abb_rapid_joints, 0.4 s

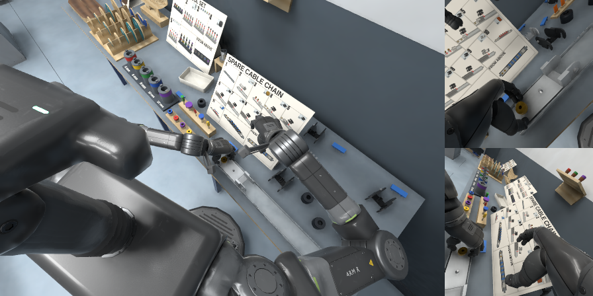R joints 52 45 -55 129 47 -70 32, 410 -79 208, 14 11 -98, 76 63 17, 76, tips 15 1 124, 24 92 126, 7 92 125, -10 41 66, -22 39 60. L joints 38 34 -74 119 20 -69 48, 352 31 28, 0 -1 -100, -84 54 0, 40, tips 15 -19 124, 24 -74 125, 6 -74 125, -10 -40 66, -21 -39 60. Torso joints 396. Base. Camera 48 -163 817, 39 25 -88, 49 -87 -3
T_ROB_R: MoveAbsJ [51.8,45.3,-55.4,128.7,47.3,-69.7,32.4], vmax, fine, tool0;
T_ROB_R: g_MoveTo 76.2;
T_ROB_R: Set_thumb [14.8,0.8,124.2];
T_ROB_R: Set_index [24.1,92.2,125.7];
T_ROB_R: Set_middle [6.8,91.9,125.0];
T_ROB_R: Set_ring [-9.8,40.6,65.7];
T_ROB_R: Set_little [-21.5,39.5,59.6];
T_ROB_L: MoveAbsJ [38.3,34.5,-74.2,119.3,19.6,-68.6,47.8], vmax, fine, tool0;
T_ROB_L: g_MoveTo 40.2;
T_ROB_L: Set_thumb [15.0,-19.2,124.0];
T_ROB_L: Set_index [23.7,-74.4,125.2];
T_ROB_L: Set_middle [6.2,-74.4,124.9];
T_ROB_L: Set_ring [-9.9,-40.3,65.7];
T_ROB_L: Set_little [-21.4,-38.8,59.9];
Set_torso [396.0];
Set_base [0.0,0.0,0.0];

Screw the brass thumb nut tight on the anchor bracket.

T_ROB_R: MoveAbsJ [51.7,45.3,-55.4,128.7,47.2,-69.6,32.4], vmax, fine, tool0;
T_ROB_R: g_MoveTo 76.6;
T_ROB_R: Set_thumb [14.6,0.9,124.2];
T_ROB_R: Set_index [24.1,92.3,125.7];
T_ROB_R: Set_middle [6.8,92.0,125.0];
T_ROB_R: Set_little [-21.3,39.5,59.7];
T_ROB_L: MoveAbsJ [33.1,27.2,-72.1,119.3,6.1,-86.4,66.2], vmax, fine, tool0;
T_ROB_L: g_MoveTo 40.7;
T_ROB_L: Set_thumb [15.0,-19.1,124.0];
T_ROB_L: Set_middle [6.6,-75.1,125.0];
T_ROB_L: Set_ring [-9.9,-40.2,65.3];
T_ROB_L: Set_little [-20.7,-38.7,59.8];
Set_torso [396.8];
Set_base [0.0,0.1,0.0];
